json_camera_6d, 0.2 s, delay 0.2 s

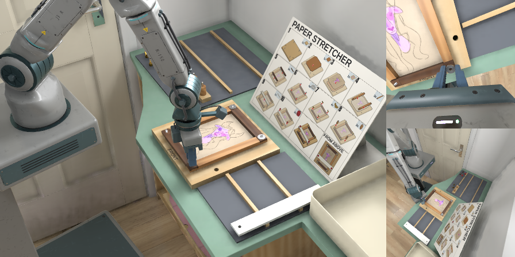R -5 80 1458, 6 76 65, 21 62 -75, 20. Base. Camera 1065, -7 -76 -64
{"arm": {"position": [-0.005, 0.080, 1.458], "rotation": [0.976, -0.182, 0.118, 0.208, 0.624, -0.754], "gripper": 0.020}, "base": [0.000, 0.000, 0.000]}

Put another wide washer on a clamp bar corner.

{"arm": {"position": [-0.004, 0.084, 1.465], "rotation": [0.976, -0.183, 0.116, 0.206, 0.621, -0.756], "gripper": 0.017}, "base": [0.000, 0.000, 0.000]}
